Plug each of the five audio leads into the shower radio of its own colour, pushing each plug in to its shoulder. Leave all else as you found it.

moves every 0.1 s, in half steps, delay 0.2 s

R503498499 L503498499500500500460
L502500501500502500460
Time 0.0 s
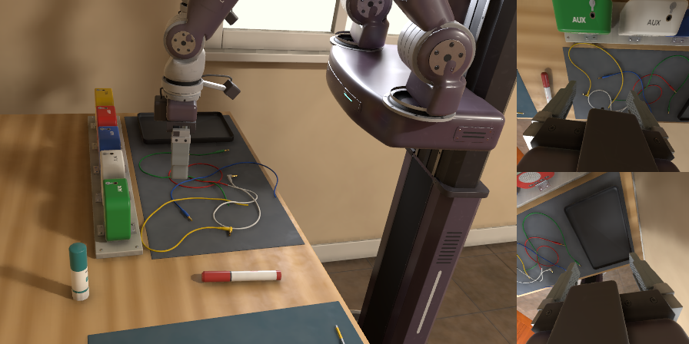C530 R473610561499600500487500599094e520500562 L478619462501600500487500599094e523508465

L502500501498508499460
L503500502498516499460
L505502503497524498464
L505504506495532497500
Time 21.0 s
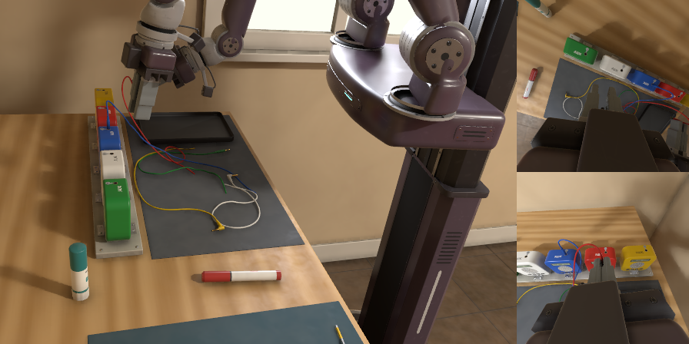C530 R443611531413542475469490594005e517524551 L459600468483598494450497587018e528506470

R454506490483502522500
R457510488489500517500
R466512489492500512500
R480510494495500507500
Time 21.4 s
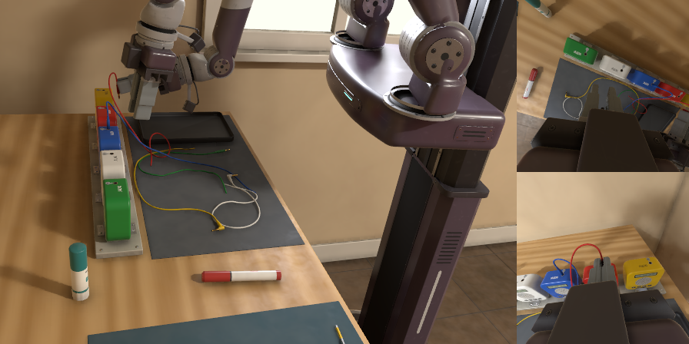C530 R433612529406522473472498596005e512536550 L459600469483598494450497587018e528506470

R492506497
R498504499
R501502498500500500500
hold
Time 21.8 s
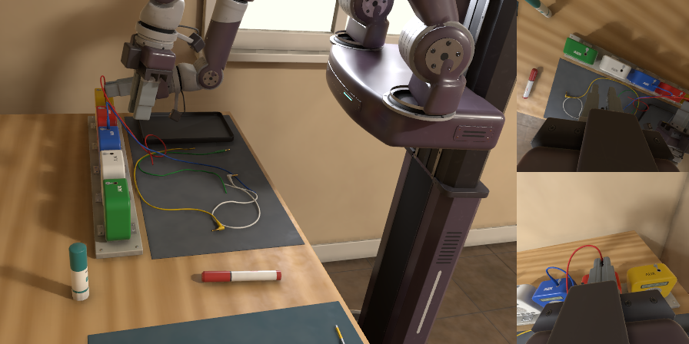C530 R429614528405518473472500596005e510540550 L459600468483598494450497587018e528506470

hold
R502498501
hold
hold
hold
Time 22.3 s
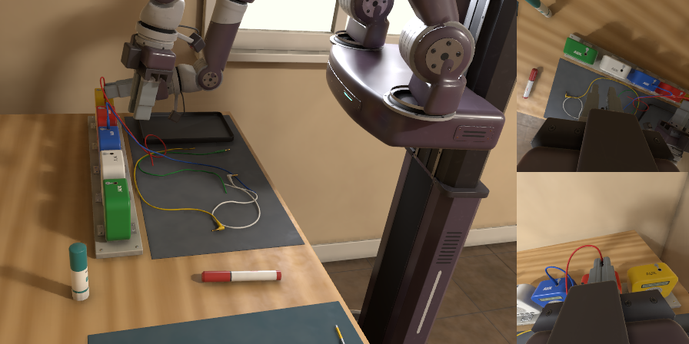C530 R429614528405518473472500596005e510540550 L459600468483598494450497587018e528506470

R503502499
R503506499
R503510499498500499500
R503514499
R504516501
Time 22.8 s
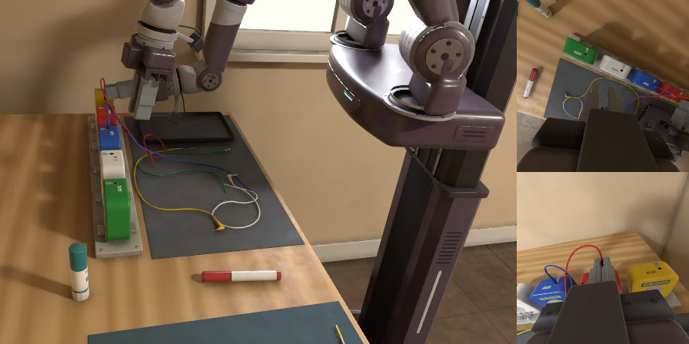C530 R429615528406518473472500596005e509542550 L459600468483598494450497587018e528506470

R504516501
R503518499502500497500
R503522499
R502520501502500494500
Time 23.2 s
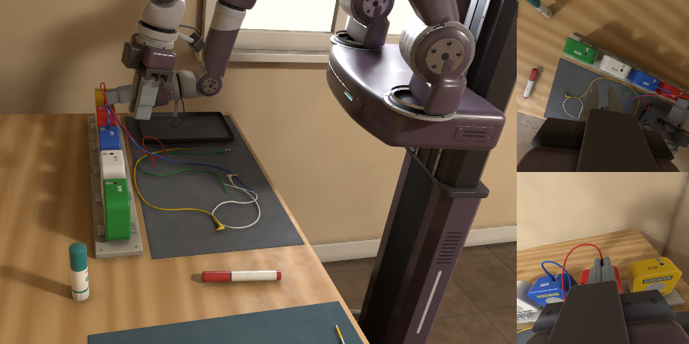C530 R429619528405518472472500596005e509545550 L459600468483598494450497587018e528506470

R503522502
hold
hold
R502512501
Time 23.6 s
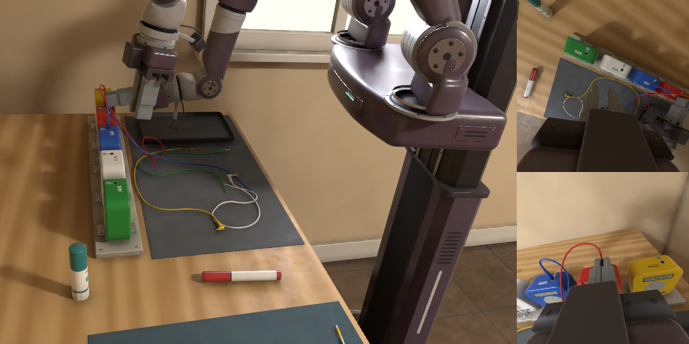C530 R429620528406518472472500596005e508546550 L459600468483598494450497587018e527506470

hold
hold
R503504499
R503498499
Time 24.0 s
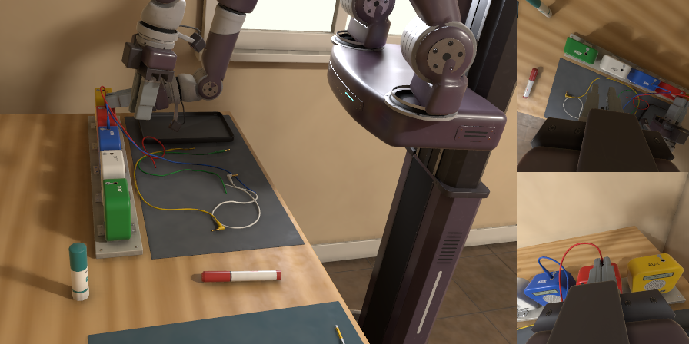C530 R429620528406518472472500596005e508546550 L459600468483598494450497587018e527506470

R503496499
hold
hold
hold
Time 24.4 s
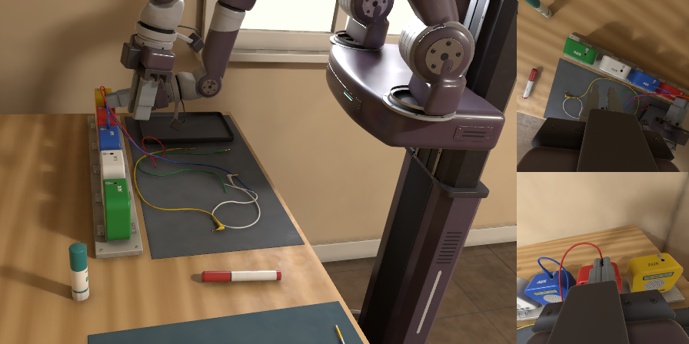C530 R429620528406520473472500596005e509544549 L459600468483598494450497587018e527506470

hold
R503494499
hold
hold
R504492498499500502513
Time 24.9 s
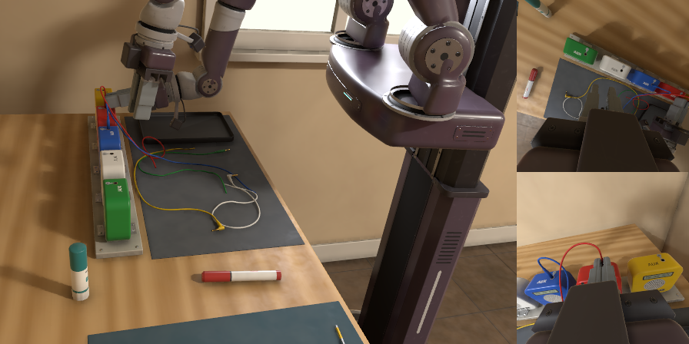C530 R429620528406521473472500596005e509544549 L459600469483598494450497587018e528506470

hold
hold
R502502501
R505500503
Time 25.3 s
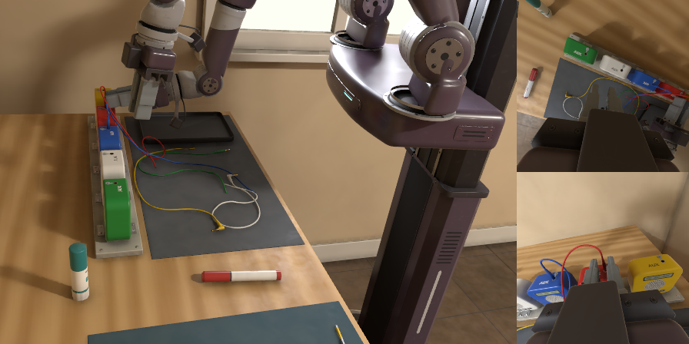C530 R429619528406520473472501596018e509544549 L459600468483598494450497587018e528505470

R512496503
R527488506
R545482512
R549476514
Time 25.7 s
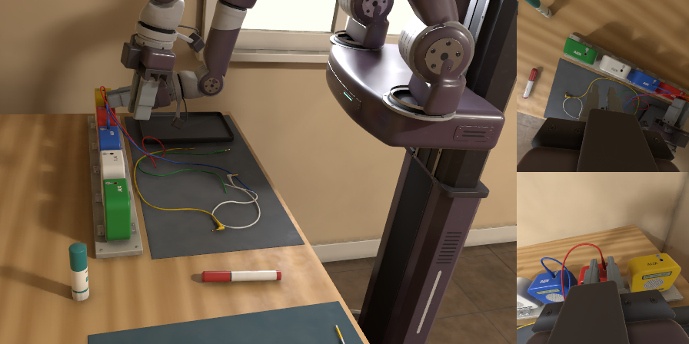C530 R432619528406520473472501596018e510542550 L459600468483598494450497587018e528506470

R540478513
R526484508
hold
hold
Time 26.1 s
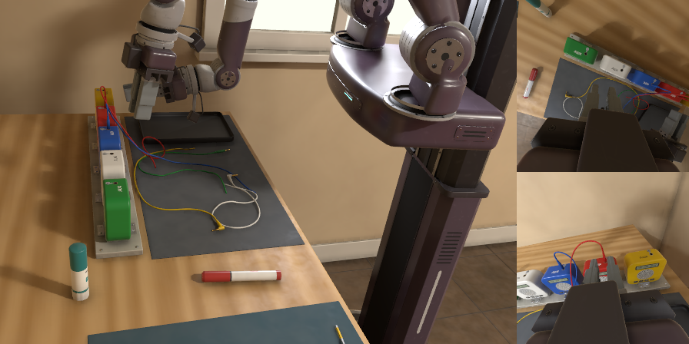C530 R440614531406520473472501596018e513537551 L459600468483598494450497587018e528506470

hold
hold
hold
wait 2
R502500501
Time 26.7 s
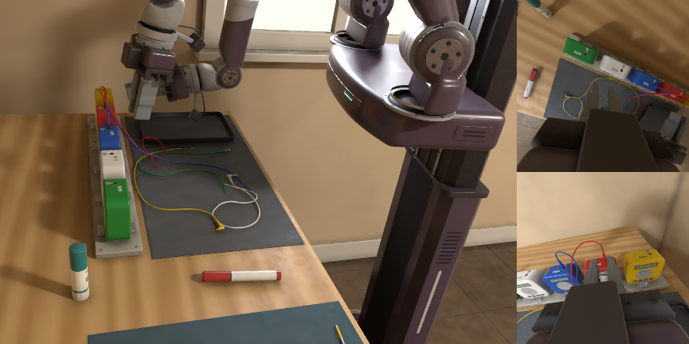C530 R440614531406520473472501596018e513537551 L459600469483598494450497587018e528506470

hold
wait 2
L508502503500496500494
L513508509501490498500
L523516516504480498500
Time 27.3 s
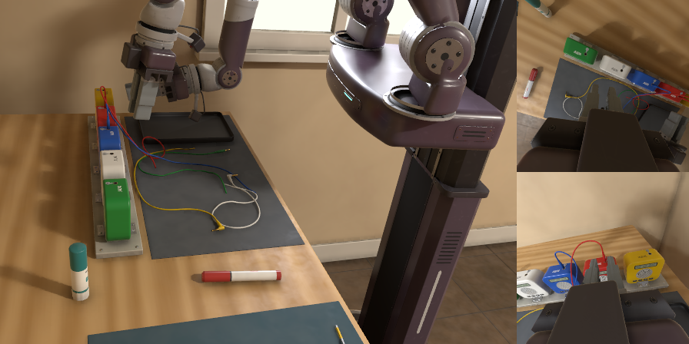C530 R440615531406520473472501596018e513537551 L459600469483598494450497587018e528506470

L529524522506472499500
L535530526507468497500
L542534531507464497500
L543536532507462497500
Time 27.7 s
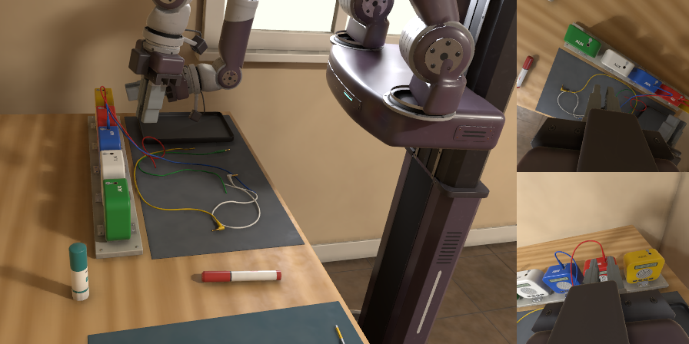C530 R440615531406520473472501596018e513537551 L464604472485599494437495577012e528506472

L543536532507462497500
L545538530508462496500
L542536531507462497500
L543536532505462496500
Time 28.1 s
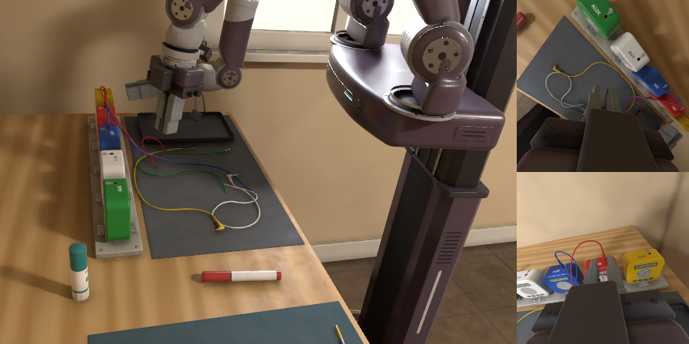C530 R440615531406520473472501596018e513537551 L472612479489599494418494557012e529507476

L545534533505462496500
L547534534505462496500
L548534536502462497500
L548534536502460497500
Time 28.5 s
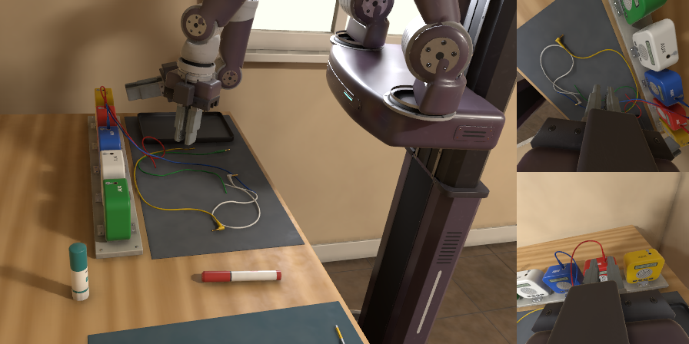C530 R440615531406520473472501596018e513537551 L481620485493600495405495531012e530510480

L551532535502460497500
L550532537502462497500
L552534538501462496500
L550534537501462496500
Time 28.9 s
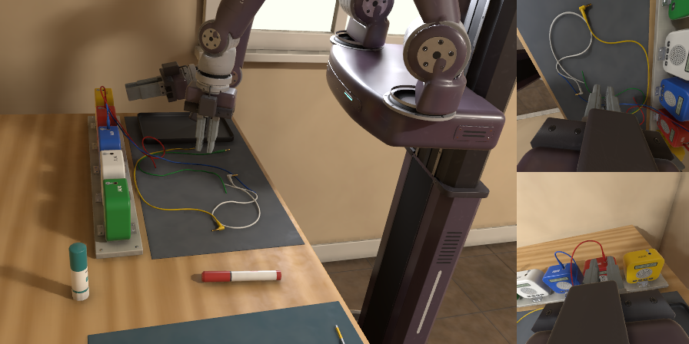C530 R440615531406520473472501596018e513537551 L491627493497600494400497503012e531513485

L547536534501464496500
L540538527499468497500
L530536520498474499500
L517528511500482500500
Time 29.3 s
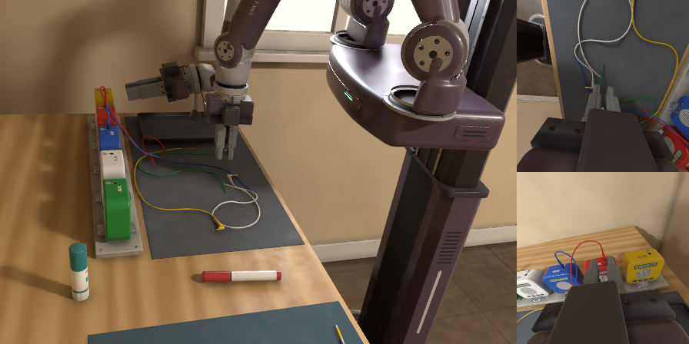C530 R440615531406520473472501596018e513537551 L501635500502600493403500476012e531518491

L509520504501490498500
L504508501502496501500
L503502499
L503500499500500500500
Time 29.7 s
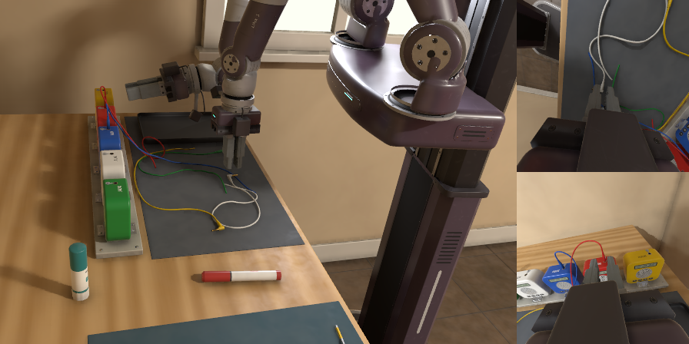C530 R440615531406520473472501596018e513537551 L504641502503600493406501465012e530521493

hold
hold
hold
L501498498
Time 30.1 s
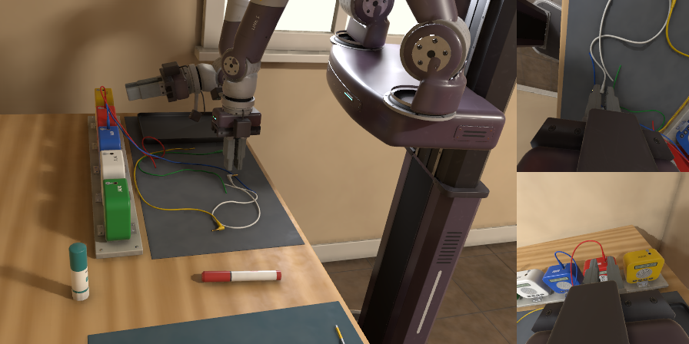C530 R440615531406520473472501596018e513537551 L504641502503600493407500465012e530521493

hold
L501498496
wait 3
L503510499
L501522498502504501500
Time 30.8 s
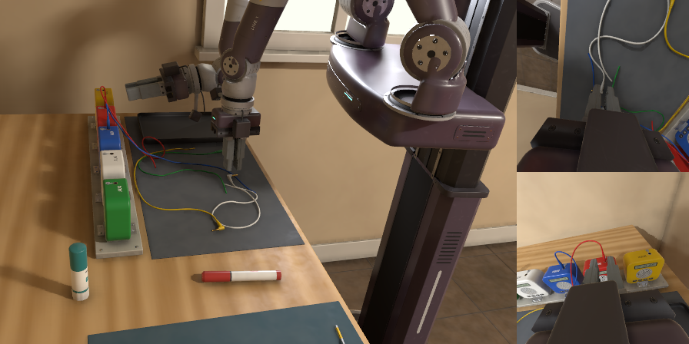C530 R440615531406520473472501596018e513537551 L504641502503600493406500465012e530521493

L502530497
L501532496500504500500
L502526497
L501514498
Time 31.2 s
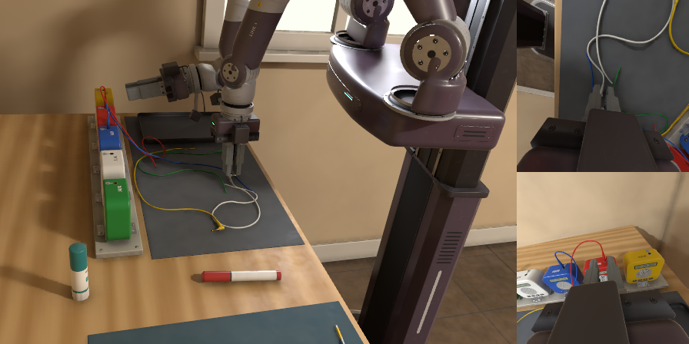C530 R440615531406520473472501596018e513537551 L504646502503600494406500466012e528526494

L503506499
hold
hold
L503498499502500501488
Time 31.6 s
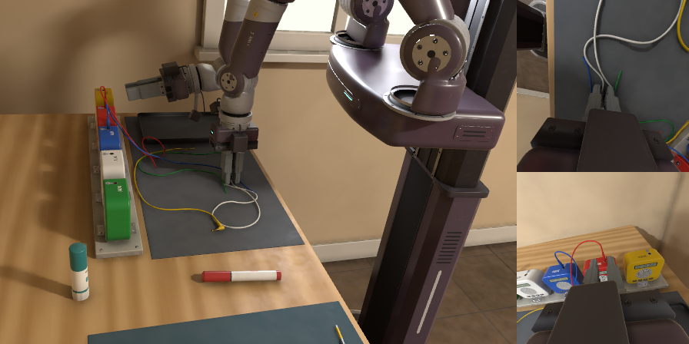C530 R440615531406520473472501596018e513537551 L504650501503600493406500467012e527528494

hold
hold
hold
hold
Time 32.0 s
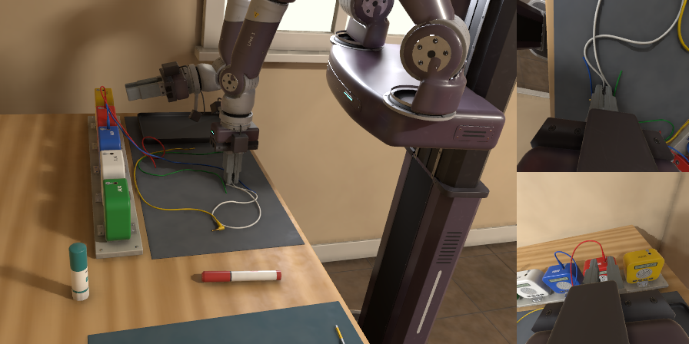C530 R440615531406520473472501596018e513537551 L504649501502600494406500467005e527528494

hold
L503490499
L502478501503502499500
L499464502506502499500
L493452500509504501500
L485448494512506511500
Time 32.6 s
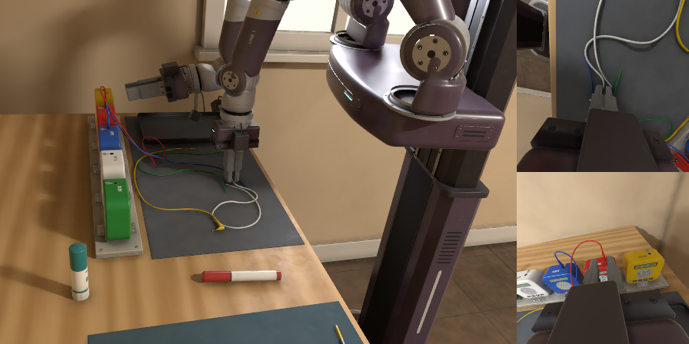C530 R440615531406520473472501596018e513537551 L504647502502600495405501468005e528524493

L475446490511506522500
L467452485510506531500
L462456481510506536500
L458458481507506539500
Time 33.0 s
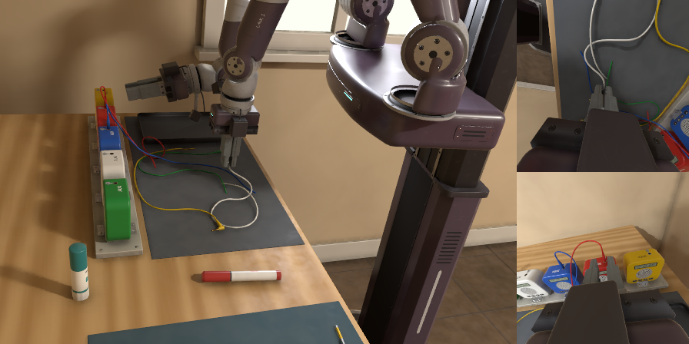C530 R440615531406520473472501596018e513537551 L500636501492600503404493472006e533515487

L456460480506506541500
L458460476505506539500
L458456473502506540500
L458456476501504542500
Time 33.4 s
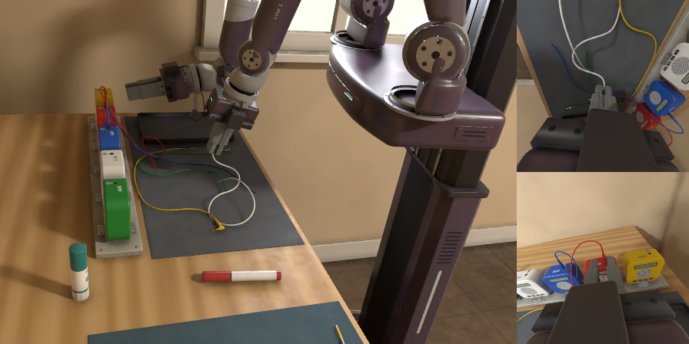C530 R440615531406520473472501596018e513537551 L490628497465593511409468475005e538510482

L460458477498502542500
L461464476495502540500
L461472476490500539500
L459480475487496540500
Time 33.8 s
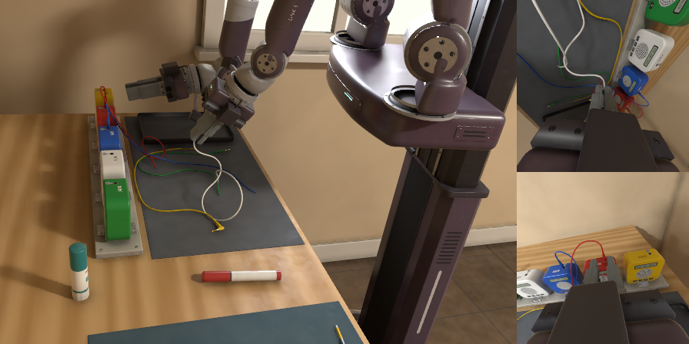C530 R440615531406520473472501596018e513537551 L481619492440579512421443478005e541509478

L462488474487494540500
L462492474487492540500
L462496474486492539500
L463496472484490538500
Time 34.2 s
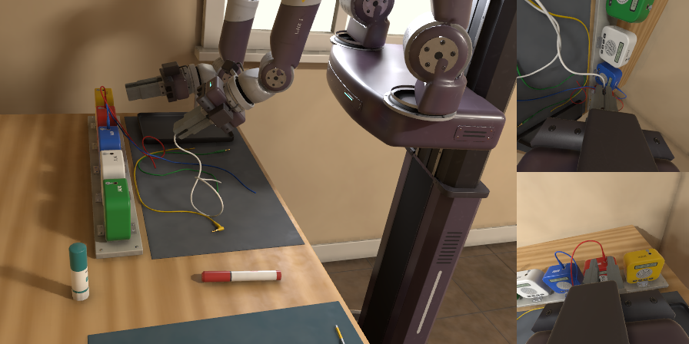C530 R440615531406520473472501596018e513537551 L472615486420560505441422482005e539516479

L465494474484488538500
L468494473485486536500
L465496474485486536500
L464498475486486534500
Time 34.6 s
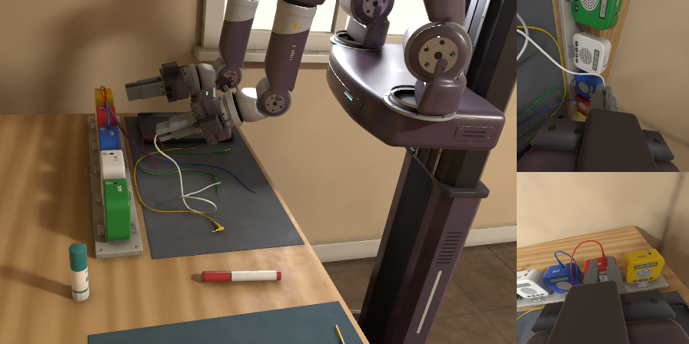C530 R440615531406520473472501596018e513537551 L464614481407536493465407488005e533528481

L462498474487484533500
L456500475487484530500
L453504477489484524500
L456510482493488517500
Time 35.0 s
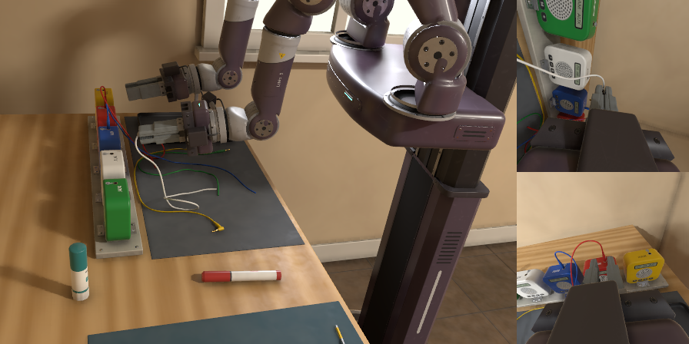C530 R440615531406520473472501596018e513537551 L455614475403511481489401495005e528543482

L466514486497492512500
L480514491498496506500
L492510497501498503500
L499504502
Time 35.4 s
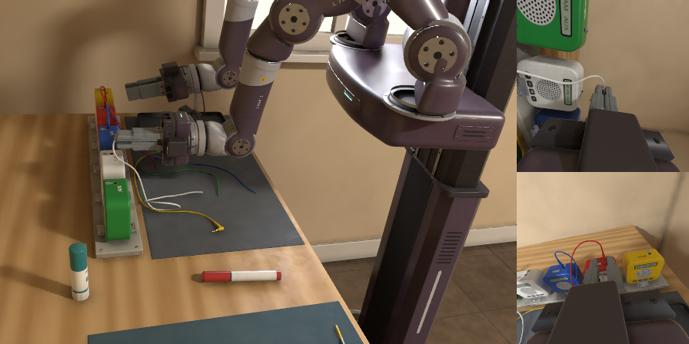C530 R440615531406520473472501596018e513537551 L446616471404498472502400500005e524553482

hold
L500500500
hold
hold
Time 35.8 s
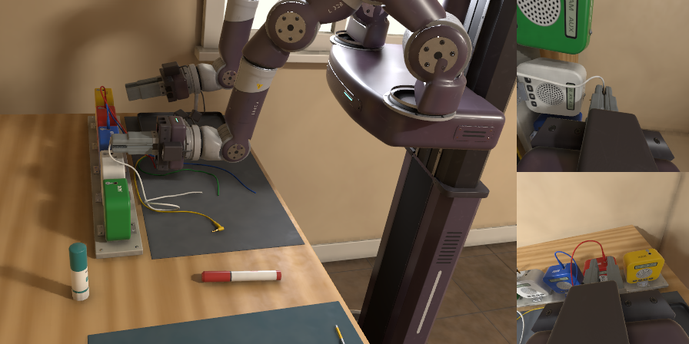C530 R440615531406520473472501596018e513537551 L446617471404498472502400500005e524554482

hold
hold
hold
L502498501
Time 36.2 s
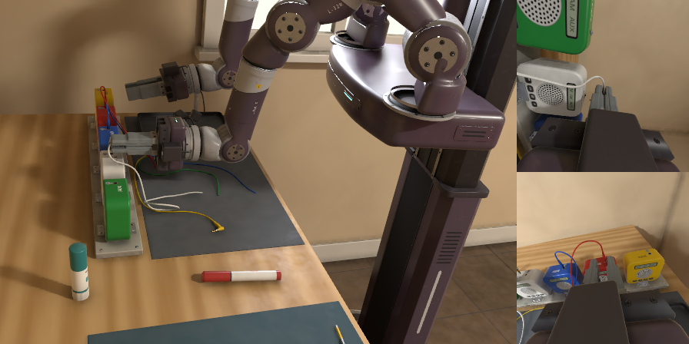C530 R440615531406520473472501596018e513537551 L445617471404498472502400500005e524554482

L503498502
hold
hold
hold
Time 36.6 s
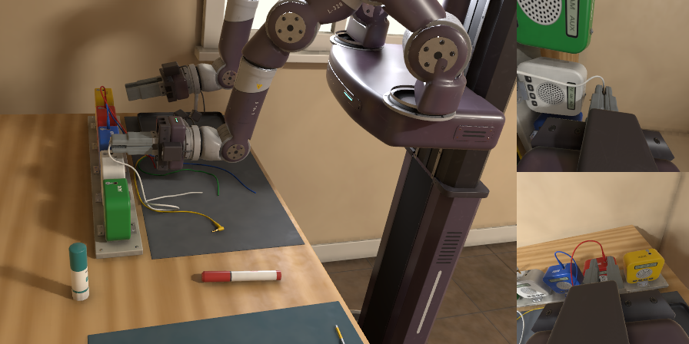C530 R440615531406520473472501596018e513537551 L446617472404498472502400500005e524554482

L500502500
L497506501499500497500
L496508499
L496510499501500496500
L500510500
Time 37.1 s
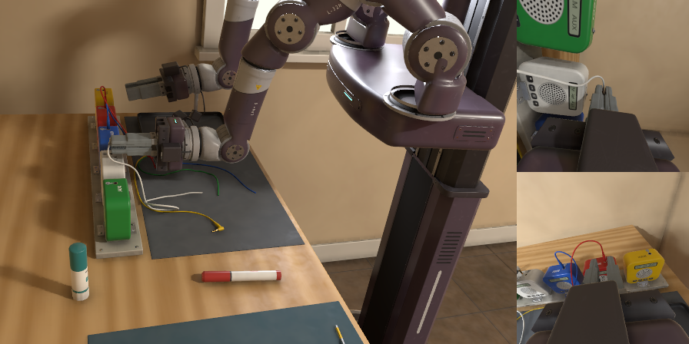C530 R440615531406520473472501596018e513537551 L445619472404499472501400500005e524555482

L503508499
L504506501
L507504500
L509504501
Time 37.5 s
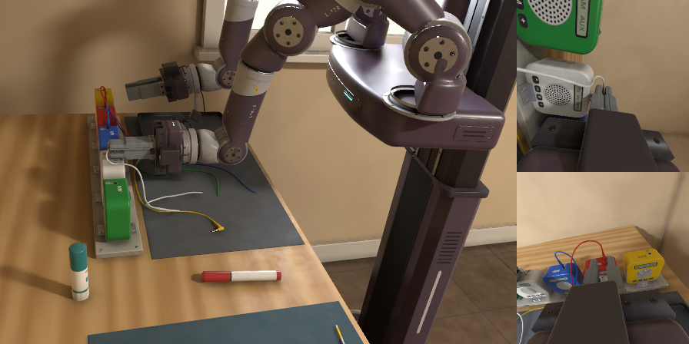C530 R440615531406520473472501596018e513537551 L444620472404500472500400500005e523556482

L512504501
L509508501
L507512500
L504514501501502496500
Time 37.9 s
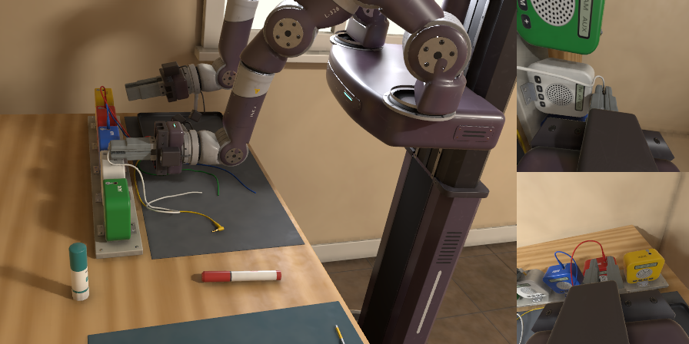C530 R440615531406520473472501596018e513537551 L445621472404499472501400500005e524557483

L504512501
hold
L504508501
hold
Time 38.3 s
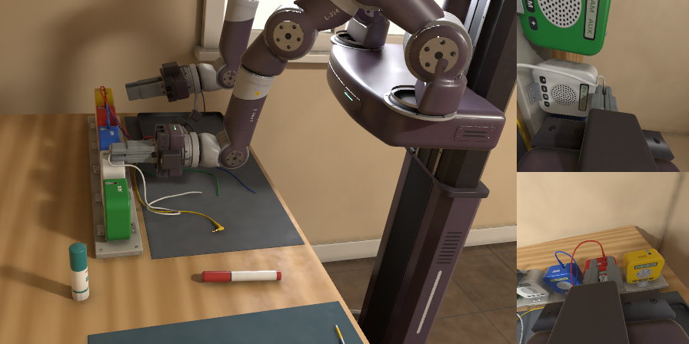C530 R440615531406520473472501596018e513537551 L445622472404500472500400499005e523558482

hold
L504508501499500497510
L504508501499500497505
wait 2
L506508502501500496500
